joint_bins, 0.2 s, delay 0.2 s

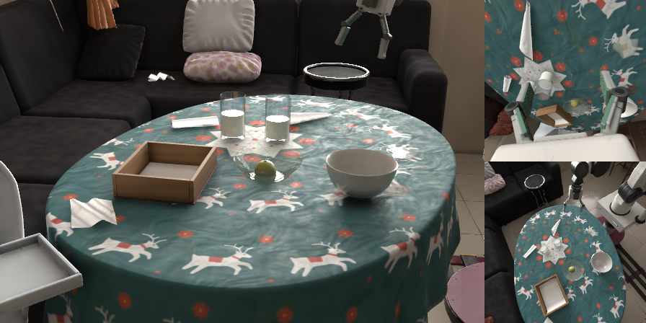R joints 13 -4 113 11 77 104, 528 -69 944, 25 13 -96, -86 48 -16, 104. Torso joints 120. Camera 655 1503 1268, 10 -92 -38, -99 -11 1

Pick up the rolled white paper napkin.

125 139 130 126 126 102 198 128
